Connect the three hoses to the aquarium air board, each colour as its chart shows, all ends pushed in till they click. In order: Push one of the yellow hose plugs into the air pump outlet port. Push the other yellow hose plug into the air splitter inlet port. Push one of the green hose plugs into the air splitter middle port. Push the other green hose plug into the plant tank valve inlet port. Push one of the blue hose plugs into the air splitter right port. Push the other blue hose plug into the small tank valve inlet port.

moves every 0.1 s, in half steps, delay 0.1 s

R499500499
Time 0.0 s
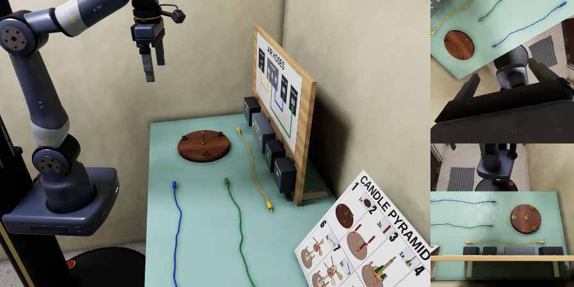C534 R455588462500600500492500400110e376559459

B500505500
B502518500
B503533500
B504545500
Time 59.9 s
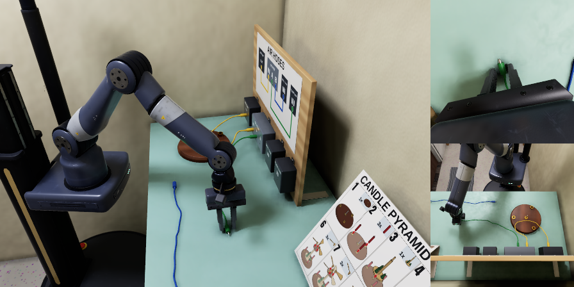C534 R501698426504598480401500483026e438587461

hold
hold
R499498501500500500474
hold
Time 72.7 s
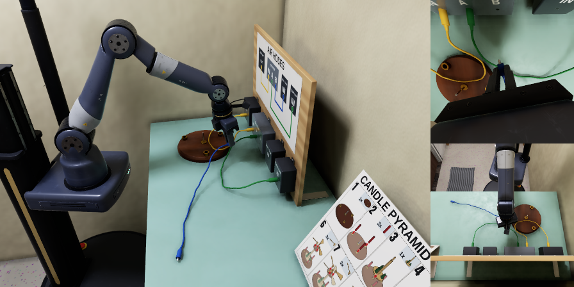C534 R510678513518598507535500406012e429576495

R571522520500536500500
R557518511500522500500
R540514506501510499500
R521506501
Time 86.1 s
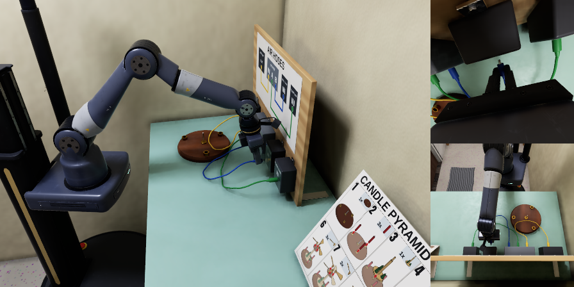C534 R530683489519598503516500401013e443587486

R511498500
R510498501
R510498501
R507498501
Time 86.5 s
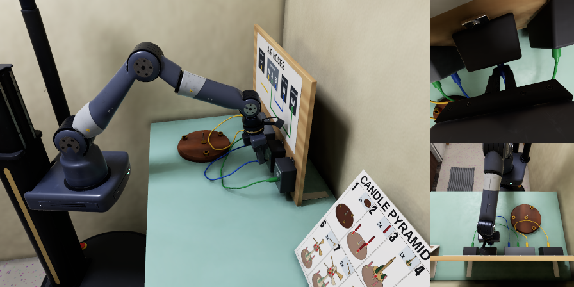C534 R532683490519598503516500401013e444590486

R510496501
R513496501
R516496501
R518496501
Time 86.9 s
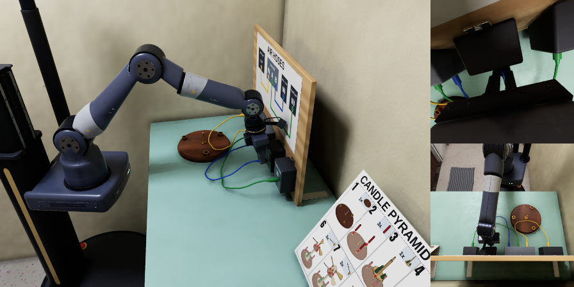C534 R533683490517599503516500401013e446591486

R520496503
R523496503
hold
R516496501
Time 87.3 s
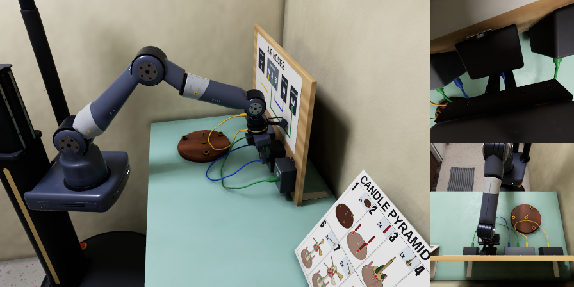C534 R534683490517599503516500401013e447592486

R511496500
R506496500
R500496500
R496496499
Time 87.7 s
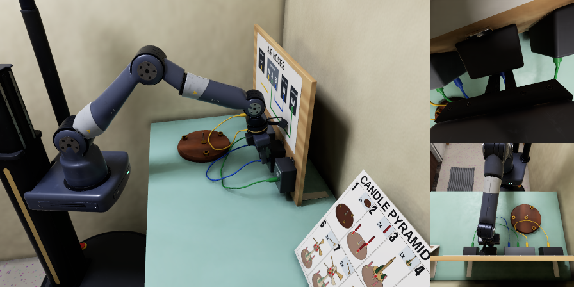C534 R534683490518598503516500401013e446591486

R496496499
hold
R496496499
hold
R496496499500500500513
hold
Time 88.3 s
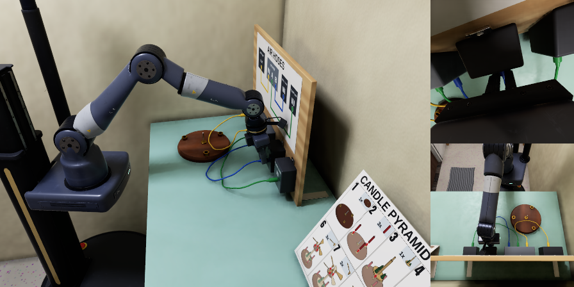C534 R534683490519598503516500401013e445591486

hold
hold
R496496499
R489478497
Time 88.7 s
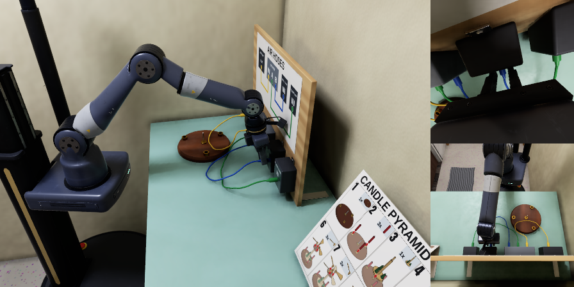C534 R533682490519598503516500401026e445590486

R479456496
R463440494
R450432493
R435430489
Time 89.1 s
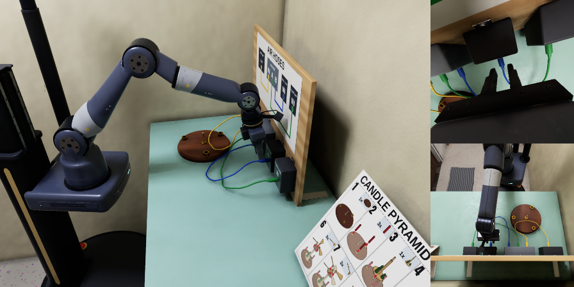C534 R526671489519598503516500401026e436582486

R421432486
R412440486
R409448486
R411454485
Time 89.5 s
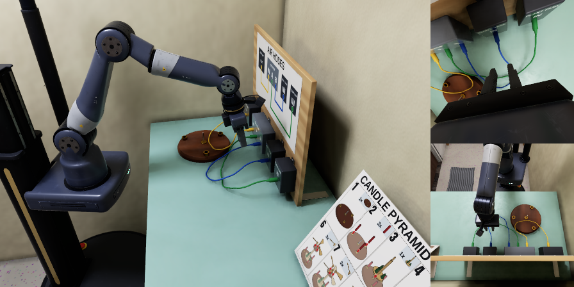C534 R508658486520598503516500401026e418569485

R415460486
R431470487
R445476490
R469486494
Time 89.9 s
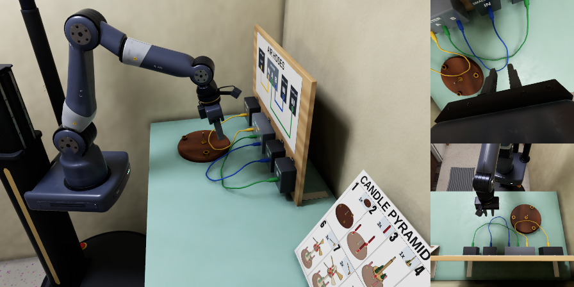C534 R492651483520598503516500401026e403563484

hold
hold
hold
hold
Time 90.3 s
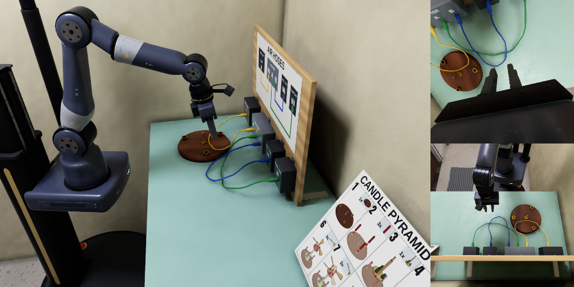C534 R491650483519598503516500401026e402562484

hold
hold
hold
hold
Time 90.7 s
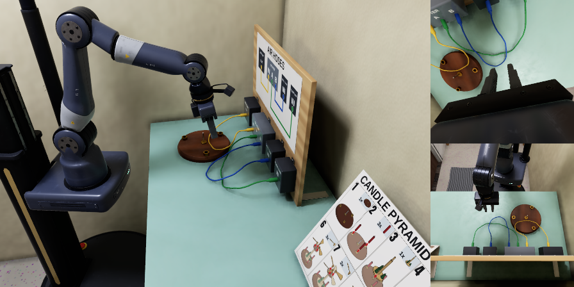C534 R491650483519598503516500401026e402562484

hold
hold
hold
hold
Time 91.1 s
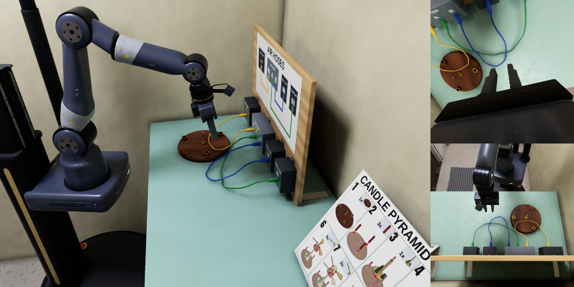C534 R491650483519598503516500401026e402562484

done
